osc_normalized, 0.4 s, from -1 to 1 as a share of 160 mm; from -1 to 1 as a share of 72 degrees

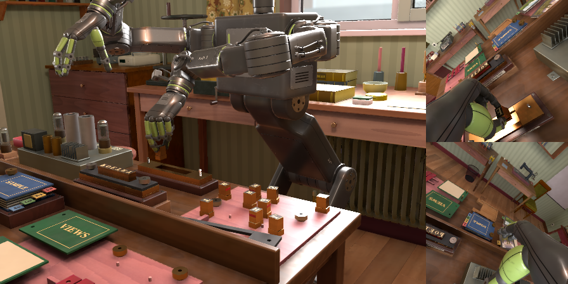R 562 -105 289, 0 0 -100, 100 0 0, 96, tips 15 -12 123, 21 106 124, 4 106 125, -13 107 122, -28 104 102. L 435 9 87, 0 0 -100, -99 -17 0, 8, tips 15 -31 124, 16 -63 125, 7 -45 62, -10 -42 56, -22 -42 51. Base. Camera 1055 902 375, -65 -72 -25, -74 67 -3

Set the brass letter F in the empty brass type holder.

[0.000, 0.000, 0.000, 0.000, 0.000, 0.000, -1.00, 0.000, 0.000, 0.000, 0.000, 0.000, 0.000, 0.000, 0.000, 0.000, 0.000, 0.000, 0.000, 0.000, 0.000, 0.000, -0.003, -0.007, -0.037, -0.004, -0.005, 0.000, 1.00, 0.000, 0.000, 0.000, 0.000, 0.000, 0.000, 0.000, 0.000, 0.000, 0.000, 0.000, 0.000, 0.000, 0.000, 0.000, 0.000, 0.000, 0.000]
